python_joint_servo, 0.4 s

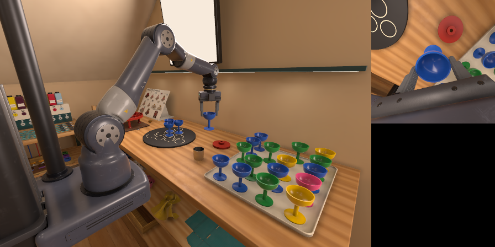R joints -4 47 57 0 76 -50, 625 42 217, 0 -1 -100, 81 -58 1, 70. Torso joints 581. Base. Camera -67 -523 445, 64 70 -30, 73 -68 -2
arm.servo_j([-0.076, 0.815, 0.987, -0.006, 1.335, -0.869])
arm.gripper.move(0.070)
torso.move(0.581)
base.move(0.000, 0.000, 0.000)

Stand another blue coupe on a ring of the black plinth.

arm.servo_j([-0.251, 0.854, 0.942, -0.006, 1.338, -0.826])
arm.gripper.move(0.065)
